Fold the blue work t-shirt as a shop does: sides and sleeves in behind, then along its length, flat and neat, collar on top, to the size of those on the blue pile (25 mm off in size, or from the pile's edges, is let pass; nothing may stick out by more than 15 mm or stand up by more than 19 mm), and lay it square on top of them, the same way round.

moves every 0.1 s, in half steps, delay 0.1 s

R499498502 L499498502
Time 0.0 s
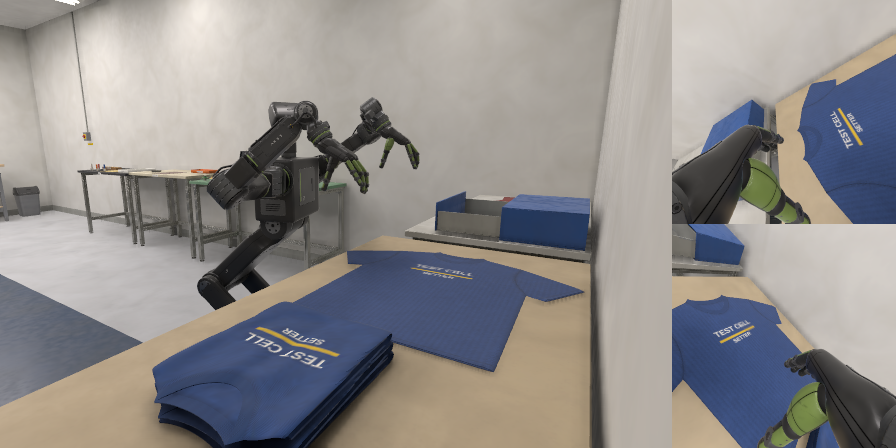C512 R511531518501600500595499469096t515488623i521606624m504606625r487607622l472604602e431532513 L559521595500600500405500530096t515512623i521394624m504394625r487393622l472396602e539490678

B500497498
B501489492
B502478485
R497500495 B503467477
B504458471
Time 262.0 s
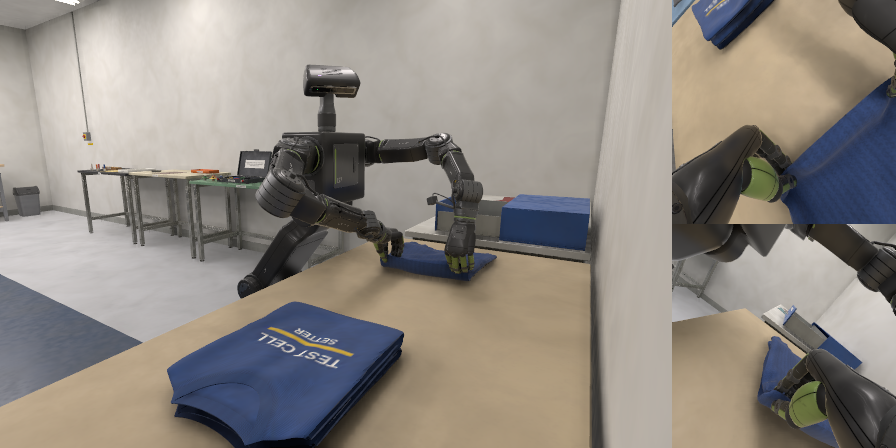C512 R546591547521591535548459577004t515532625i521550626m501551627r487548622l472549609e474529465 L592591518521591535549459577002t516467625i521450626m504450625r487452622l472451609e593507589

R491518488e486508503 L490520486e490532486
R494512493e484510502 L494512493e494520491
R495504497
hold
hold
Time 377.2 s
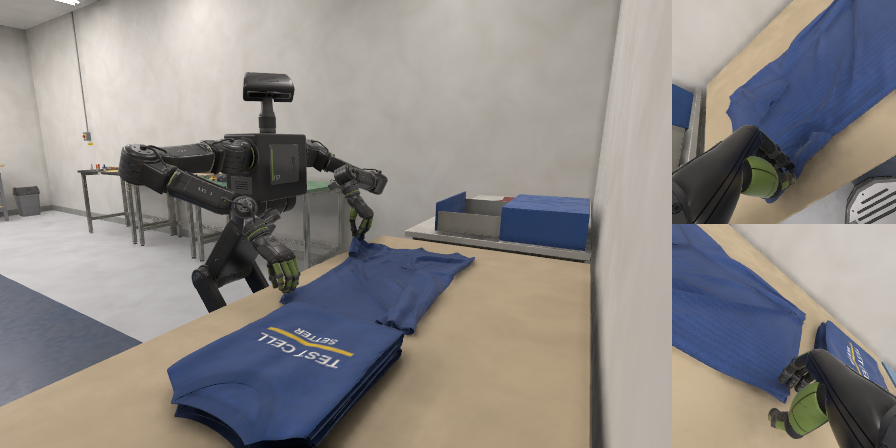C512 R471594489505600497585495447038t515521624i521573626m504573625r488574621l472576609e378515502 L523583594483598512417479552000t515462625i521448626m503454624r487453622l472451609e545544669

R499512502
R499508502
hold
hold
hold
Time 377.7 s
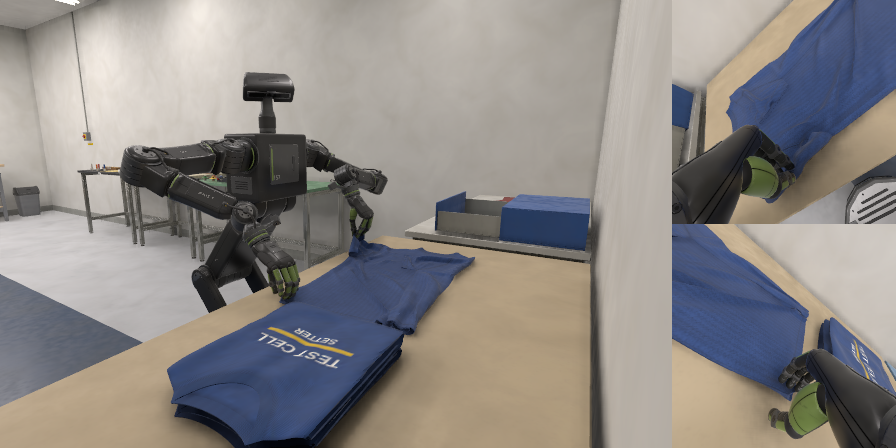C512 R471596489505600497585495447038t515521624i521573626m504573625r488574621l472576609e379516502 L523583594483598512417479552000t515462625i521448626m503454624r487453622l472451609e545544669

hold
R500500502
R500502502
R499504502
R499504502
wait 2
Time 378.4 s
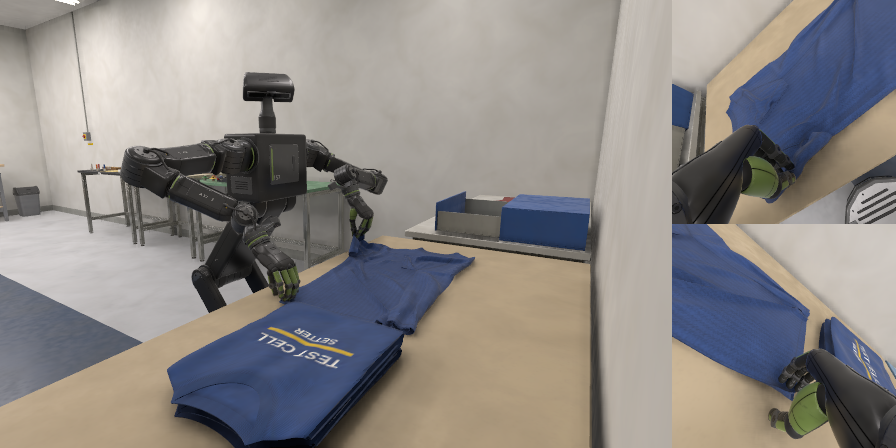C512 R471598489505600497585495447038t515521624i521573626m504573625r488574621l472576609e379516502 L523583594483598512417479552000t515462625i521448626m503454624r487453622l472451609e545544669

hold
hold
R500500502
R500502502
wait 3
Rt500505500i500495500m500495500r500495500l500495500
R500500502
R504500499i500495500m500495500r500495500l500495500
R506500499t500504500i500494500m500495500r500495500l500495500
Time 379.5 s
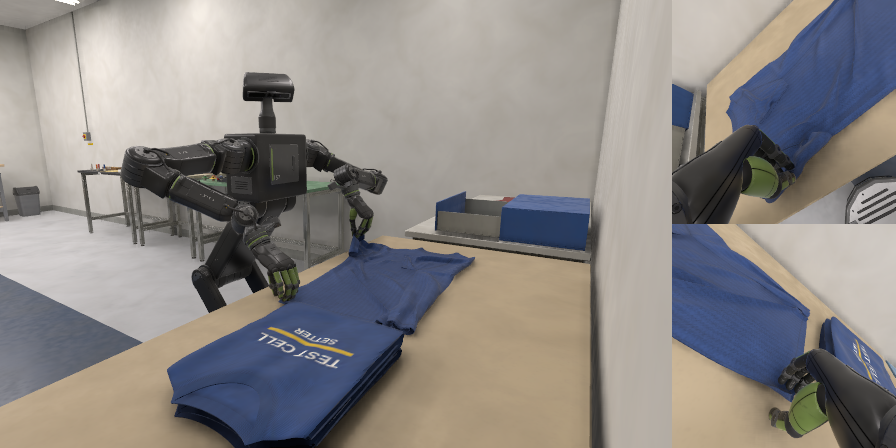C512 R472598489505600497585495447031t515523624i521569626m504569625r488569621l472571609e380517502 L523583594483598512417479552000t515462625i521448626m503454624r487453622l472451609e545544669

R506500499500500498500t500504500i500495500m500495500r500496500l500495500
R506500499t500504500i500494500m500495500r500496500l500495500
R504500499498500499500t500504500i500494500m500495500r500496500l500495500
R504500499497500497500t500505500i500494500m500495500r500496500l500495500
R506502499497500497500t500505500i500494500m500495500r500496500l500495500
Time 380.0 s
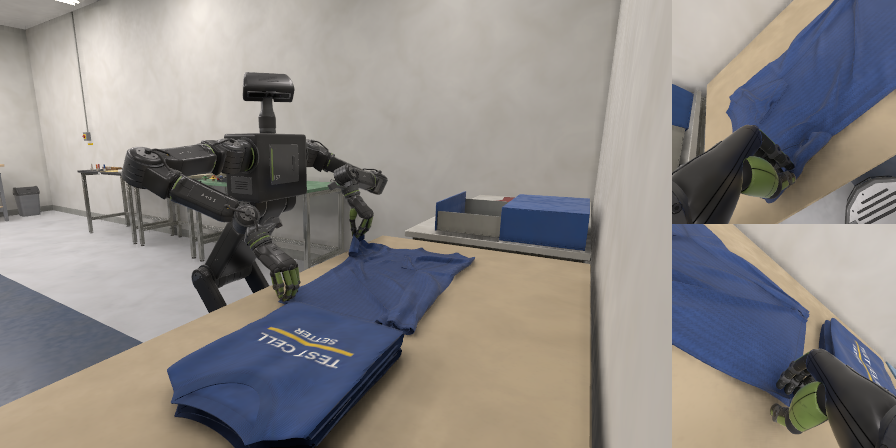C512 R473598488506600497585493447020t515527624i521562626m504562625r488564621l472565609e380517501 L523583594483598512417479552000t515462625i521448626m503454624r487453622l472451609e545544669

R506502499497500497500t500505500i500494500m500495500r500495500l500495500
R504502499497500497500t500505500i500494500m500495500r500495500l500495500
R504502499497500497500t500506500i500493499m500495500r500495500l500495500
R504502499497500495500t500506500i500493499m500495500r500495500l501495500
R502502500t500506500i500494499m500495500r500495500l501494500
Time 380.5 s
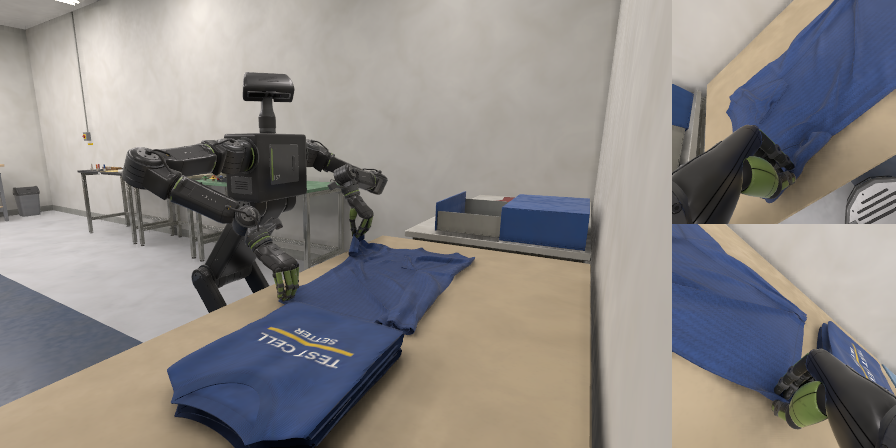C512 R475598487509599494584489448003t515534625i521551626m504553625r488556621l472556609e381518501 L523583594483598511417479552000t515462625i521448626m503454624r487453622l472451609e545544669

R502502500497500497500t500506500m500495500r500495500l500494500
Rt500508499m500495500r500495500
Rt500510499r500495500
R500504500t501517495i499492497m501496498
Rt503529488i498486494m501493496
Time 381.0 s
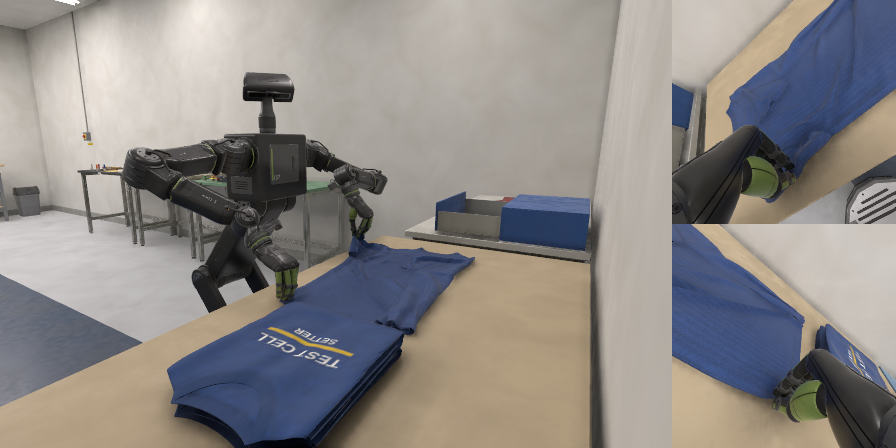C512 R475597487512599493584486448000t514536626i521549625m503548626r488548622l472549609e381518501 L523583594483598511417479552000t515462625i521448626m503454624r487453622l472451609e545544669

Rt505538481i497481491m502490494
hold
hold
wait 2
R499500502
R495496503500502498500
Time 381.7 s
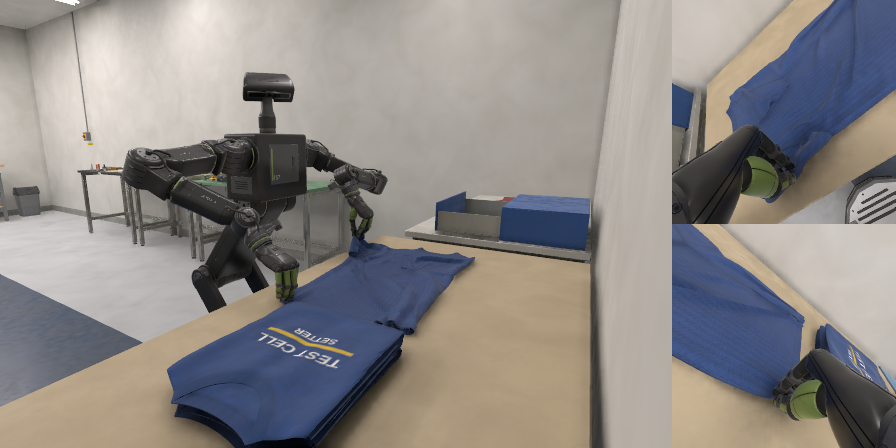C512 R475597487512599493584486448000t515539625i522549625m504548626r488547622l472549609e381518501 L523583594483598511417479552000t515462625i521448626m503454624r487453622l472451609e545544669

R493492504499502496500
R489488505497500495500
R485488506
R483490506497500497500
R481492507497500497500
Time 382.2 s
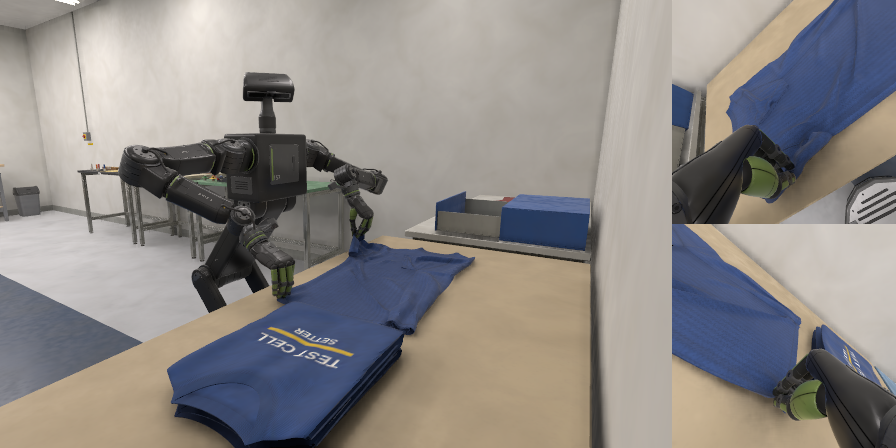C512 R473596487515598491584483448000t515539625i522549625m504548626r488547622l472549609e378516503 L523583594483598512417479552000t515462625i521448626m503454624r487453622l472451609e545544669

R479494507
R481496507500500498500
R483496504499500496500
R487496505
R491498504
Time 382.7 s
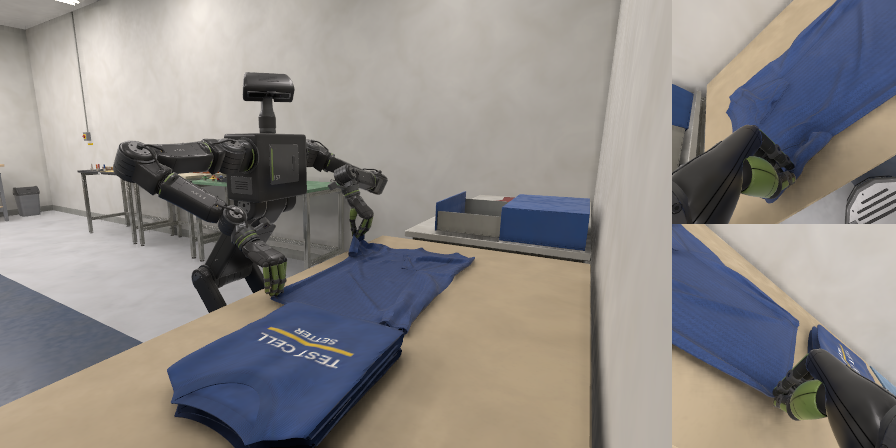C512 R467595488518598490583480448000t515539625i522549625m504548626r488547622l472549609e373513505 L523583594483598512417479552000t515462625i521448626m503454624r487453622l472451609e545544669

R495498503
hold
hold
hold
R502492501 L502490501
R504488499 L506480500
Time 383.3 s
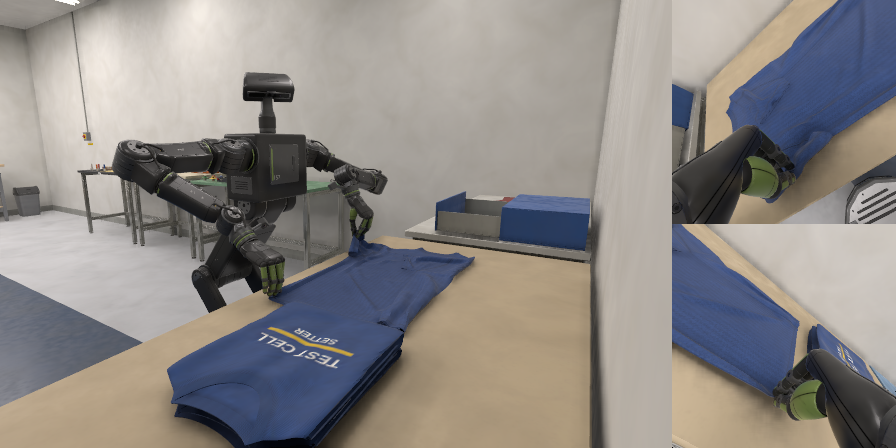C512 R467595488518598490583480448000t515539625i522549625m504548626r488547622l472549609e372513506 L524583594483598512417479552000t515462625i521448626m503454624r487453622l472451609e546544669

R505482497500500502500 L512470497498498499500e509480496
R509478496501500504500 L513462495497498497500
R513474495501500506500 L519454493497500497500
R515472494503500505500 L524450490
R516470492503500505500 L528450489499500496500
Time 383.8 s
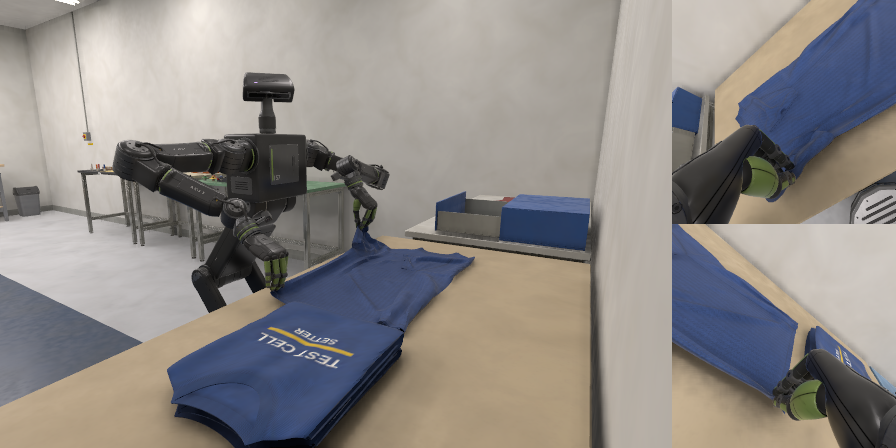C512 R469590487514599491584483448000t515539625i522549625m504548626r488547622l472549609e373513505 L528574592485598510417482552000t515462625i521448626m503454624r487453622l472451609e547539668

R518472491503500505500 L528454487
R520472491503500505500 L528456487497500497500
R522474490501500504500 L530458486497500497500
R524476488501500506500 L533460485497502495500
R524476488503500505500 L535462483497504495500
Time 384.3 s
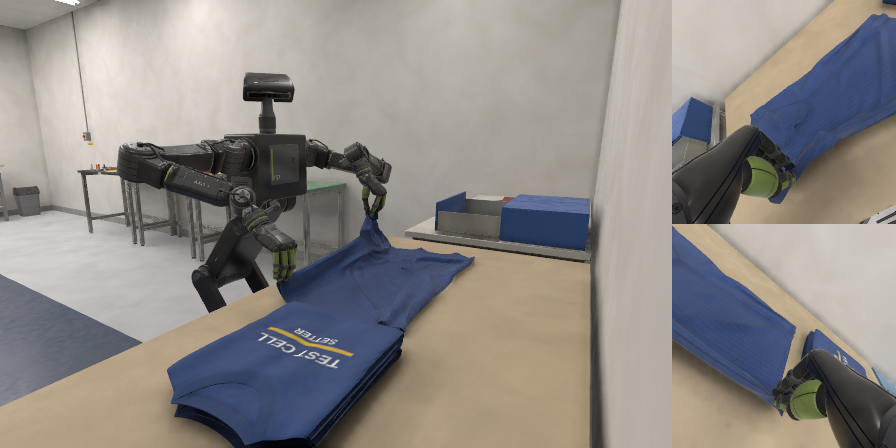C512 R475583484509599494584489447000t515539625i522549625m504548626r488547622l472549609e376514504 L536562587488599508416485553000t515462625i521448626m503454624r487453622l472451609e550533665

R527476485503500505500 L537462483497504495500
R531474482504500507500 L540462480497504495500
R533476482504500507500e537504483 L544466479497504497500
R533480484501500506500e539500482 L544470479497504497500
R533484484501500506500 L544478479497506495500
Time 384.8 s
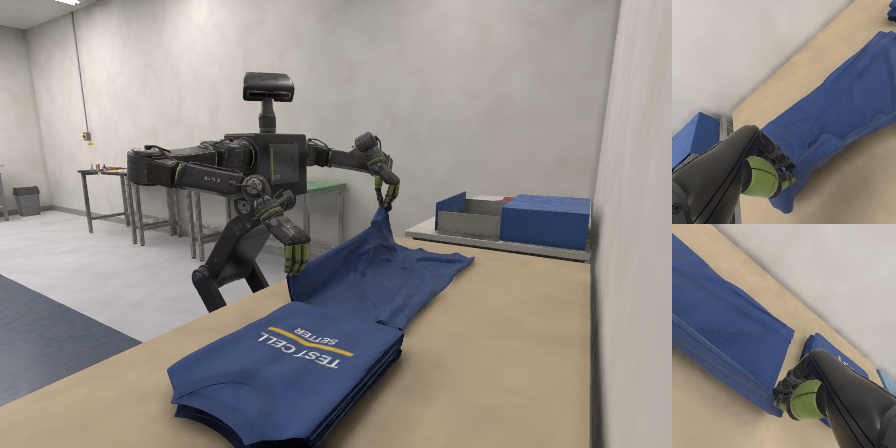C512 R484577478503600498585497447000t515539625i522549625m504548626r488547622l472549609e386516499 L549551580492600506418490557000t515462625i521448626m503454624r487453622l472451609e551526662

R529490484503500505500 L542488479497506495500
R527496485503500505500 L542498479495506495500
R525504485503500505500 L542512479497506497500
R526508487503500505500 L542524479498506499500e499506496
R524510488501500506500 L544530477498506499500e499506494
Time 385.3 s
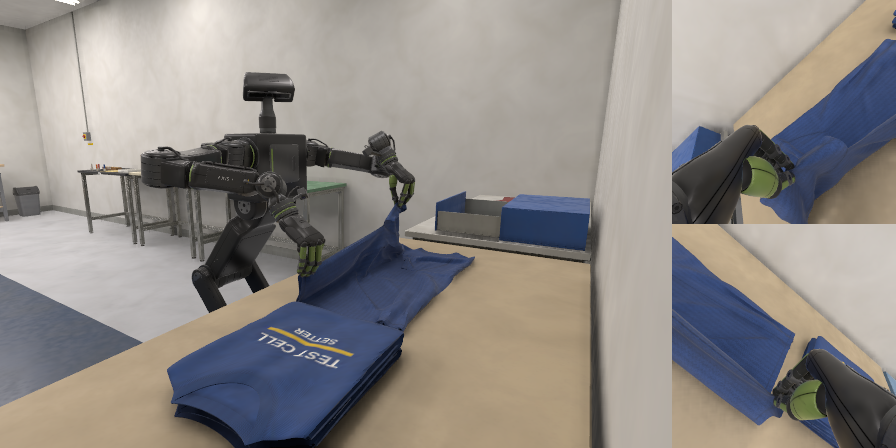C512 R491577474497600503585504447000t515540625i522549625m504548626r488547622l472549609e396518496 L561553573495600504422494562000t515462625i521448626m503454624r487453622l472451609e551526661

R522512488501500506500 L542532479497506497500
R520514489501500506500 L538534480497506497500
R516514492503500505500 L535536483497506497500
R515514492503500503500 L531536484497506497500
R515514492501500504500 L529538484498506499500
